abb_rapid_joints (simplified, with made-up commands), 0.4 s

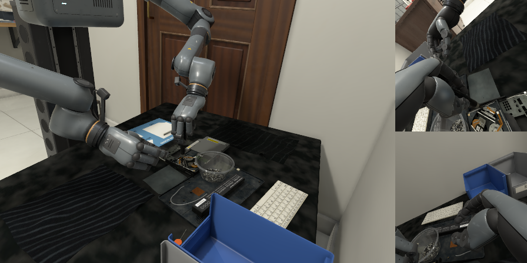R joints 29 61 -69 109 145 27 -10, 518 -95 642, 30 82 -49, 94 -35 0, 8, tips 17 29 123, 25 64 125, 6 44 75, -13 40 67. L joints 42 51 -75 107 64 -34 -18, 481 44 617, 5 -1 -100, -21 98 -2, 7, tips 16 -34 123, 24 -57 124, 6 -59 124, -14 -43 56. Torso joints 527. Base. Camera 883 -468 960, -50 74 -44, 81 59 7
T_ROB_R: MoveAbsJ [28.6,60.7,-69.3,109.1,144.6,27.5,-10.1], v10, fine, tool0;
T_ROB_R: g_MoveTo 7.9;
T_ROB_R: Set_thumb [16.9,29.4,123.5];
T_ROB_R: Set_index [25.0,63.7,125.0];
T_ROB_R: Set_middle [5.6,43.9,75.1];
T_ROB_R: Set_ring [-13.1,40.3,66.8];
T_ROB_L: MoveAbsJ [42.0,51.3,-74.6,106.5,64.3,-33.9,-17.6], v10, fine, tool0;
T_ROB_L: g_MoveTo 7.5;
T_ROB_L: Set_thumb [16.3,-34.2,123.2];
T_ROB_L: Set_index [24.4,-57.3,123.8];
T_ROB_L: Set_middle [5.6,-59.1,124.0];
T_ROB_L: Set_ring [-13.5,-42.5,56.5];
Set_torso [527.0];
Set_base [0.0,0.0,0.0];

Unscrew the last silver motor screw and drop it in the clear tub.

T_ROB_R: MoveAbsJ [28.8,60.8,-69.4,109.3,144.8,27.6,-10.2], v10, fine, tool0;
T_ROB_R: g_MoveTo 7.8;
T_ROB_R: Set_thumb [16.4,29.3,123.5];
T_ROB_R: Set_index [24.7,63.2,124.8];
T_ROB_R: Set_middle [5.6,43.9,75.2];
T_ROB_R: Set_ring [-13.2,40.4,66.3];
T_ROB_L: MoveAbsJ [18.2,39.5,-59.7,109.3,10.2,-51.2,35.3], v300, fine, tool0;
T_ROB_L: g_MoveTo 0.0;
T_ROB_L: Set_thumb [21.8,-69.2,106.1];
T_ROB_L: Set_index [23.5,-38.8,115.5];
T_ROB_L: Set_middle [5.6,-39.0,112.2];
T_ROB_L: Set_ring [-13.4,-42.4,56.6];
Set_torso [525.9];
Set_base [0.0,0.2,0.0];
